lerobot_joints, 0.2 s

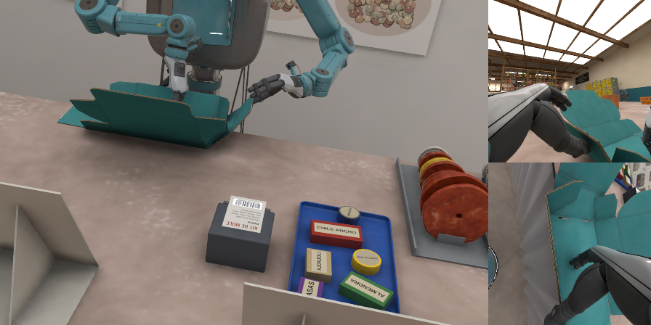R joints 60 14 -79 102 37 -98 41, 402 -38 40, -21 -43 -88, 78 46 -42, 96, tips 15 -12 123, 21 105 124, 4 106 125. L joints -1 41 -6 103 134 -30 -57, 475 220 135, 34 -82 -46, -78 3 -63, 75, tips 15 -2 124, 21 -92 125, 4 -92 125. Torso joints 297. Base. Camera 1910 324 747, -87 -6 -50, -14 98 12
{"right_j1.pos": 60.5, "right_j2.pos": 14.1, "right_j3.pos": -79.0, "right_j4.pos": 101.9, "right_j5.pos": 36.8, "right_j6.pos": -98.2, "right_j7.pos": 41.1, "right_grip.pos": 100, "right_thumb_x.pos": 15.1, "right_thumb_y.pos": -12.2, "right_thumb_z.pos": 122.8, "right_index_x.pos": 21.2, "right_index_y.pos": 104.9, "right_index_z.pos": 124.5, "right_middle_x.pos": 4.1, "right_middle_y.pos": 106.3, "right_middle_z.pos": 125.5, "left_j1.pos": -0.9, "left_j2.pos": 40.6, "left_j3.pos": -5.9, "left_j4.pos": 102.9, "left_j5.pos": 134.1, "left_j6.pos": -29.5, "left_j7.pos": -57.1, "left_grip.pos": 78, "left_thumb_x.pos": 15.2, "left_thumb_y.pos": -2.0, "left_thumb_z.pos": 124.2, "left_index_x.pos": 20.7, "left_index_y.pos": -91.7, "left_index_z.pos": 125.3, "left_middle_x.pos": 3.7, "left_middle_y.pos": -91.8, "left_middle_z.pos": 125.2, "t1.pos": 296.7, "forward.pos": 0.0, "left.pos": 0.0, "turn_left.pos": 0.0}

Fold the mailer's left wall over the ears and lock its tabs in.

{"right_j1.pos": 60.4, "right_j2.pos": 13.1, "right_j3.pos": -79.3, "right_j4.pos": 99.1, "right_j5.pos": 38.2, "right_j6.pos": -97.8, "right_j7.pos": 39.5, "right_grip.pos": 100, "right_thumb_x.pos": 15.0, "right_thumb_y.pos": -12.3, "right_thumb_z.pos": 122.7, "right_index_x.pos": 29.2, "right_index_y.pos": 119.4, "right_index_z.pos": 117.2, "right_middle_x.pos": 4.2, "right_middle_y.pos": 106.5, "right_middle_z.pos": 125.4, "left_j1.pos": 1.4, "left_j2.pos": 41.9, "left_j3.pos": -8.7, "left_j4.pos": 103.4, "left_j5.pos": 133.4, "left_j6.pos": -26.8, "left_j7.pos": -53.7, "left_grip.pos": 76, "left_thumb_x.pos": 16.4, "left_thumb_y.pos": -3.6, "left_thumb_z.pos": 124.4, "left_index_x.pos": 20.7, "left_index_y.pos": -91.9, "left_index_z.pos": 125.3, "left_middle_x.pos": 3.7, "left_middle_y.pos": -92.0, "left_middle_z.pos": 125.2, "t1.pos": 296.1, "forward.pos": 0.0, "left.pos": 0.0, "turn_left.pos": 0.0}
